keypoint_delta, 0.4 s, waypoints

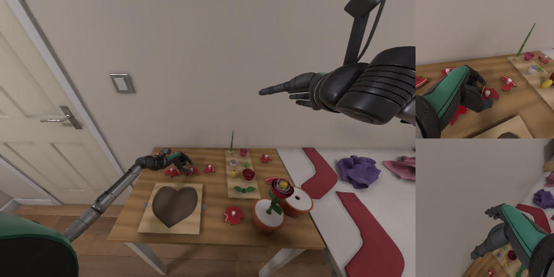R 187 123 368, -49 39 78, 86 6 51, 96, tips 15 -12 123, 21 106 124, 4 106 125, -13 107 122, -28 104 102. L -101 536 464, 68 73 -7, -9 -1 -100, 23, tips 15 -20 125, 15 -73 126, 6 -44 75, -10 -40 66, -21 -39 59. Camera 580, -1 61 79, 100 2 0

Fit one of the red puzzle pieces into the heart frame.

R500500500500499499500499499 L504503502501499505500499496t500497500i500504500m500500500r500500501l500501500
